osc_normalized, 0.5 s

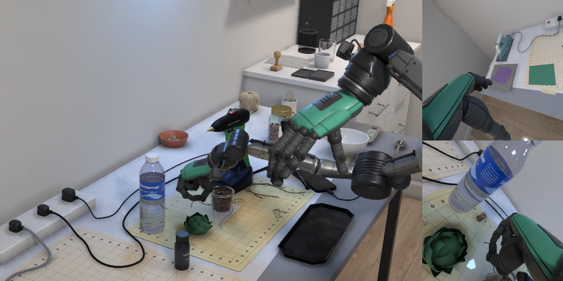R 522 -681 49, -4 -19 -98, 82 -57 8, 0, tips 18 40 106, 19 51 107, 7 45 63, -10 43 56, -22 42 51. L 493 -71 412, 0 0 -100, -100 0 0, 96, tips 15 12 123, 21 -106 124, 4 -106 125, -13 -107 122, -28 -104 102. Camera 896 776 831, -26 -89 -38, -96 26 3

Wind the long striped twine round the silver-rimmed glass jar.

[-0.398, 0.364, 0.013, 0.068, -0.029, -0.006, 1.00, 0.000, 0.000, 0.000, 0.000, 0.000, 0.000, 0.000, 0.000, 0.000, 0.000, 0.000, 0.000, 0.000, 0.000, 0.000, 0.000, 0.000, 0.000, 0.000, 0.000, 0.000, -1.00, 0.000, 0.000, 0.000, 0.000, 0.000, 0.000, 0.000, 0.000, 0.000, 0.000, 0.000, 0.000, 0.000, 0.000, 0.000]
